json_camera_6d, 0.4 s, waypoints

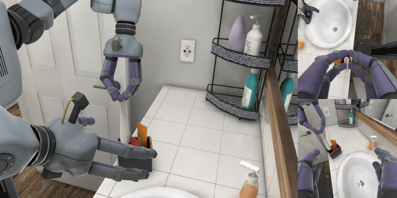R -75 99 551, 49 16 86, 80 32 -51, 151, tips 22 -87 176, 22 87 176, -22 87 176, -22 -87 176. L -84 -11 777, -9 99 13, -98 -11 19, 0, tips 22 9 175, 22 -7 175, -22 -9 176, -22 10 176. Camera 656, 0 -87 -48
{"right": {"position": [-0.075, 0.099, 0.551], "rotation": [0.356, -0.934, -0.032, 0.797, 0.321, -0.512], "gripper": 0.151, "thumb": [0.022, -0.087, 0.176], "index": [0.022, 0.087, 0.176], "middle": [-0.022, 0.087, 0.176], "ring": [-0.022, -0.087, 0.176]}, "left": {"position": [-0.084, -0.011, 0.777], "rotation": [-0.199, 0.110, -0.974, -0.976, -0.111, 0.187], "gripper": 0.000, "thumb": [0.022, 0.009, 0.175], "index": [0.022, -0.007, 0.175], "middle": [-0.022, -0.009, 0.176], "ring": [-0.022, 0.010, 0.176]}}

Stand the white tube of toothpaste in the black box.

{"right": {"position": [-0.076, 0.100, 0.551], "rotation": [0.356, -0.934, -0.033, 0.797, 0.321, -0.512], "gripper": 0.151, "thumb": [0.022, -0.087, 0.176], "index": [0.022, 0.087, 0.176], "middle": [-0.022, 0.087, 0.176], "ring": [-0.022, -0.087, 0.176]}, "left": {"position": [-0.084, 0.052, 0.812], "rotation": [-0.198, 0.111, -0.974, -0.977, -0.107, 0.187], "gripper": 0.000, "thumb": [0.022, 0.006, 0.174], "index": [0.022, -0.004, 0.174], "middle": [-0.022, -0.006, 0.174], "ring": [-0.022, 0.007, 0.174]}}
